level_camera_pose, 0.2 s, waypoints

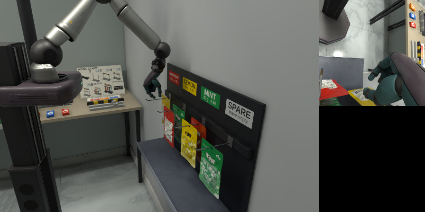R -16 367 1099, 37 92 13, -90 33 27, 8, tips 15 30 124, 16 63 125, 6 44 74, -10 40 66, -21 39 60. Camera 1522, 0 36 93, 100 0 0
R496592525537592513410533527008t500500500i500500500m500500500r500500500l500500500

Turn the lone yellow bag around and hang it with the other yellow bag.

R498592537541590514409541507008m500500499l500500499
